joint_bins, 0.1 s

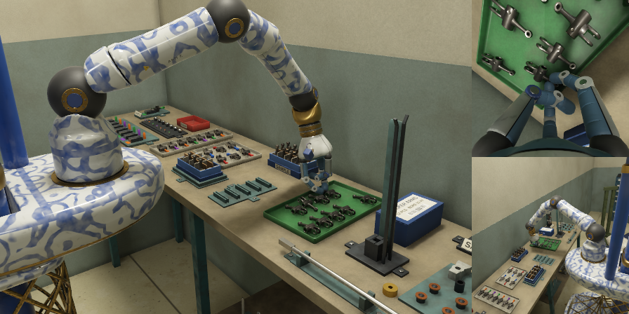R joints 23 62 23 80 -53 48 -70, 609 -158 20, 3 -30 -95, -11 95 -30, 14, tips 0 29 102, 8 3 143, -8 3 143. Torso joints 523. Base. Camera -178 -898 539, 53 77 -37, 81 -58 -4

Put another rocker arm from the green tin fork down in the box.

130 123 132 129 132 133 121 0 128 128 128 128 128 128 128 128 128 128 128 128 128
